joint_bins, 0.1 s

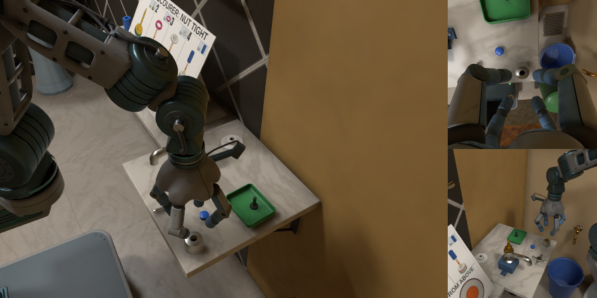R joints 57 -26 5 128 0 47 105, 398 -291 111, 0 0 -100, -72 -69 0, 55, tips 0 -37 157, 37 0 157, 0 37 157, -37 0 157. Torso joints 503. Camera 245 -700 705, 34 63 -69, 88 -47 1

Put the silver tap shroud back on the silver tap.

128 128 131 129 128 125 128 88 128 128 128 128 128 128 128 128 128 128 128 128 128
